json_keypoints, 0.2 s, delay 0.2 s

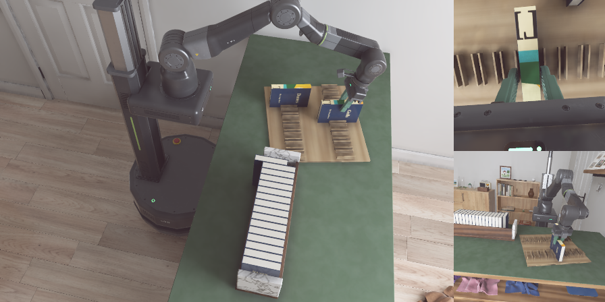R 715 43 103, -27 -6 -96, -25 97 1, 33. Base. Camera 531 -1148 1281, -14 59 -80, 97 23 0
{"arm": {"points": [747.7, 51.2, 218.6, 721.6, 17.9, 103.2, 708.3, 69.0, 103.6]}, "base": [0.0, 0.0, 0.000]}

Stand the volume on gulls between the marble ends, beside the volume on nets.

{"arm": {"points": [747.6, 51.2, 219.2, 717.5, 33.7, 103.9, 712.5, 53.1, 104.0]}, "base": [0.1, -0.1, 0.000]}
